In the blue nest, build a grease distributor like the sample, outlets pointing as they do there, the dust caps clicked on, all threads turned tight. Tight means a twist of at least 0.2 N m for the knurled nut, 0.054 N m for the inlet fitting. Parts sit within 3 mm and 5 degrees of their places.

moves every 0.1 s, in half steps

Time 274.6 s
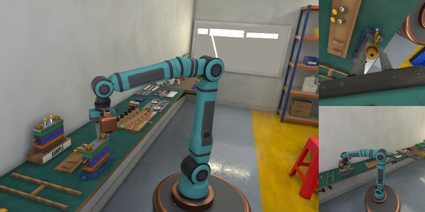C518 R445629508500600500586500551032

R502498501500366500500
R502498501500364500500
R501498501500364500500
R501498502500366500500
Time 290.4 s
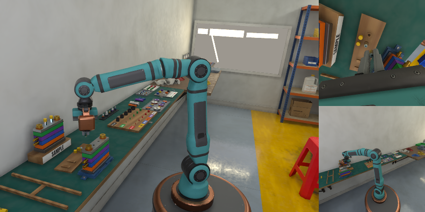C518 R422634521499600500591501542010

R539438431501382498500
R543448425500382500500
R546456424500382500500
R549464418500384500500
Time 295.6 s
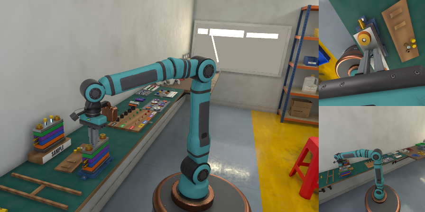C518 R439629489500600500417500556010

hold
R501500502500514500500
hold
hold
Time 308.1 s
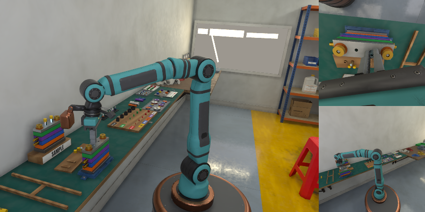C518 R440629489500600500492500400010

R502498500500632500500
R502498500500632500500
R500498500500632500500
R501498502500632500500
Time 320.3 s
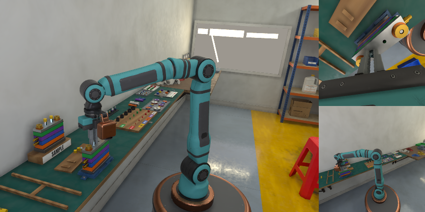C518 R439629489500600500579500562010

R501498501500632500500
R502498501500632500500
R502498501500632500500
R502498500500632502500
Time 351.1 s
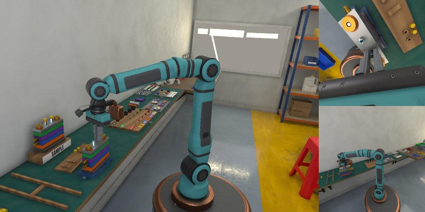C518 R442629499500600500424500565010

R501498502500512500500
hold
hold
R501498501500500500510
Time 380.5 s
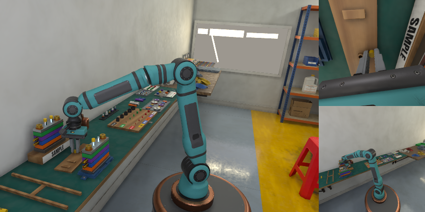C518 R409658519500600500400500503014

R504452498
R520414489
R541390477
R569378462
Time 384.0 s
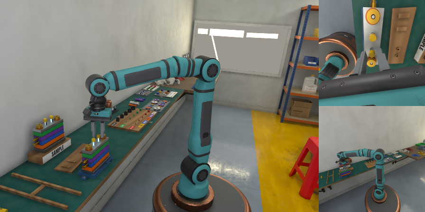C518 R442625499500600500400500504026

hold
R502498502
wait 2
R502488502
R502476502
R506458500
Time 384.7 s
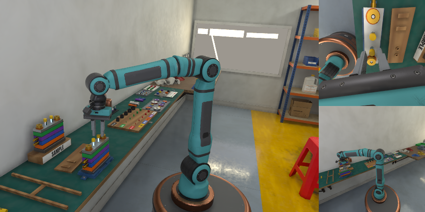C518 R442623499500600500400500504026

R512442498500500500524
R530432493
R544426488
R559432484
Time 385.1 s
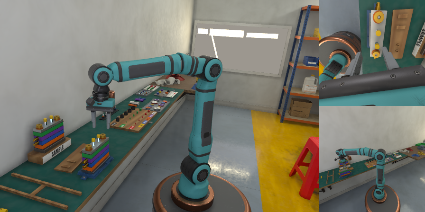C518 R447612497500600500400500504050

R563438482
R555456484
R540468491
R522484495
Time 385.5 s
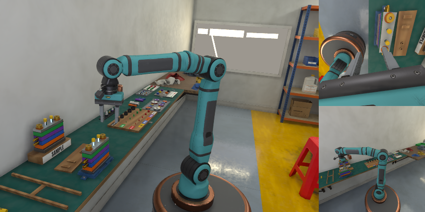C518 R456605494500600500400500504050

hold
hold
R502496502
hold
hold
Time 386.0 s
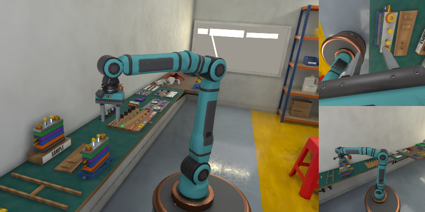C518 R457604494500600500400500504050

hold
hold
hold
hold
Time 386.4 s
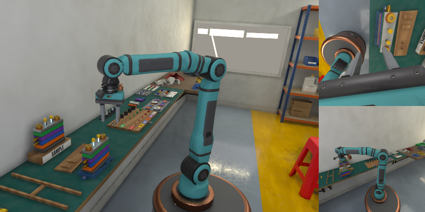C518 R457604494500600500400500504050

hold
hold
hold
hold
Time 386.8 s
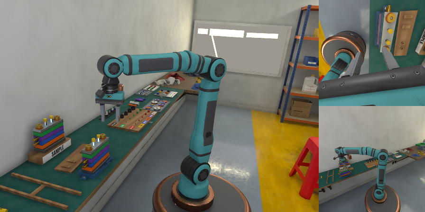C518 R457604494500600500400500504050

done
